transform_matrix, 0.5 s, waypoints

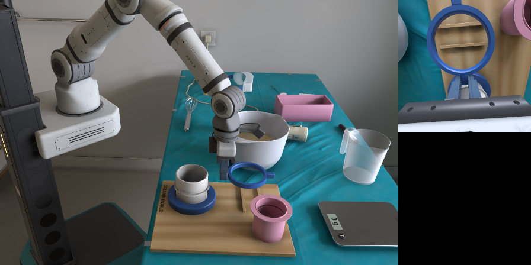R 220 -583 102, 0 1 -100, -66 -75 -1, 13. Base. Camera -373 -1160 701, 57 66 -49, 76 -65 2
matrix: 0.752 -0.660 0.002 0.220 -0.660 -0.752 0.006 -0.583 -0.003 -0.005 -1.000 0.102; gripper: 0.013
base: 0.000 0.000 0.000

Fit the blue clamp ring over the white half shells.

matrix: 0.752 -0.660 0.005 0.144 -0.660 -0.752 0.005 -0.520 0.000 -0.007 -1.000 0.137; gripper: 0.000
